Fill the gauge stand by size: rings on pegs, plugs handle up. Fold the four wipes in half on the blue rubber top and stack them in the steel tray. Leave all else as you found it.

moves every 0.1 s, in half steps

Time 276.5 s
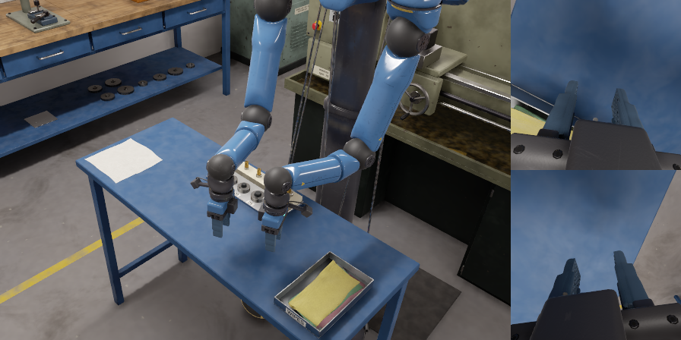C537 R478770533499600500464500407044e509717614 L516770518500600500536500593044e585720570

B486450474
B488453475
B489457478
B491462481
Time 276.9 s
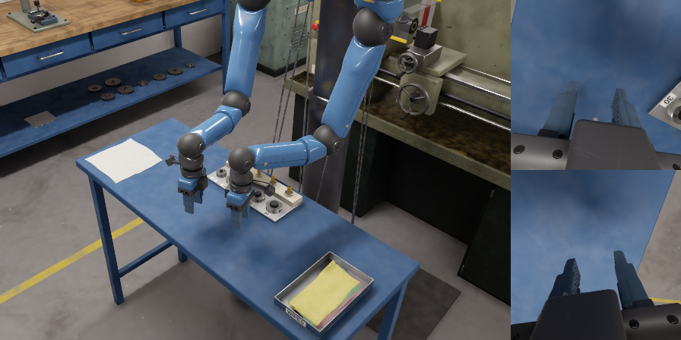C537 R456770558500600500457500410044e493717637 L493770540500600500543500590044e566720587

B492469485
B494476488
B496484492
B498492496
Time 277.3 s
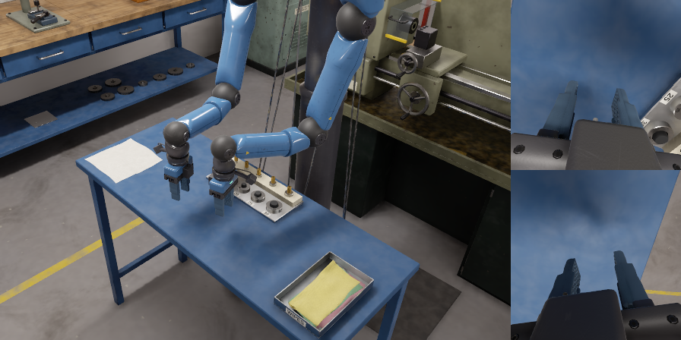C537 R445770572500600500453500412044e486717649 L482770553500600500547500588044e557720597

B500494497
B502485492
B504470485
B505456479
